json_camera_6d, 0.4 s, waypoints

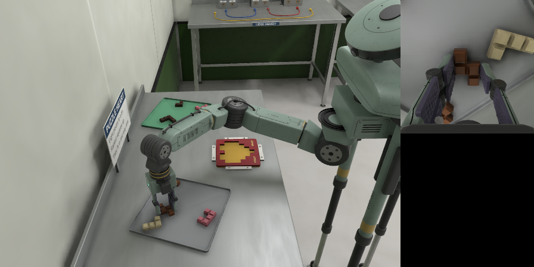R -117 242 1110, 5 81 58, -89 30 -34, 38. Base. Camera 1712, -5 -81 -58
{"arm": {"position": [-0.117, 0.242, 1.110], "rotation": [0.449, 0.499, -0.742, -0.892, 0.295, -0.341], "gripper": 0.038}, "base": [0.000, 0.000, 0.000]}

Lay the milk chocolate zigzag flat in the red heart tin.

{"arm": {"position": [-0.110, 0.212, 1.104], "rotation": [0.421, 0.532, -0.735, -0.905, 0.194, -0.378], "gripper": 0.036}, "base": [0.000, 0.000, 0.000]}
